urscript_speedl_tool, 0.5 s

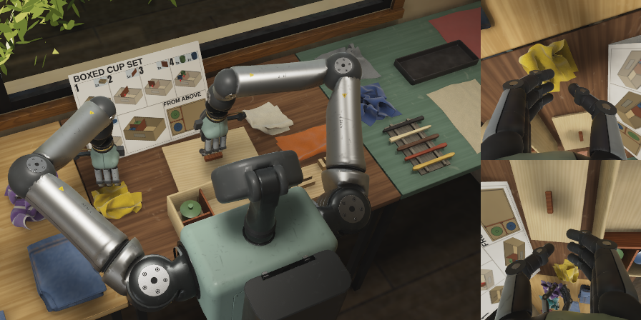R -23 1378 1158, -15 98 12, 41 18 -90, 20, tips 0 -20 145, 23 18 147, 0 18 147, -23 18 146. L -303 1448 1081, 2 100 6, -9 -5 99, 23, tips 0 21 145, 23 -19 146, 0 -19 147, -23 -19 147. Base. Camera 1554, 4 78 62, 100 -5 0

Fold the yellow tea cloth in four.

speedl(in_tool([0.000, 0.000, 0.000, 0.00, 0.00, 0.00]), a=5) # right
rq_move(214) # right
set_thumb([0.000, 0.000, 0.000]) # right
set_index([0.000, 0.000, 0.000]) # right
set_middle([0.000, 0.000, 0.000]) # right
set_ring([0.000, 0.000, 0.000]) # right
speedl(in_tool([-0.035, 0.028, 0.014, 0.11, 0.03, -0.50]), a=5) # left
rq_move(209) # left
set_thumb([0.000, 0.000, 0.000]) # left
set_index([0.000, 0.000, 0.000]) # left
set_middle([0.000, 0.000, 0.000]) # left
set_ring([0.000, 0.000, 0.000]) # left
set_base([0.000, 0.000, 0.000])
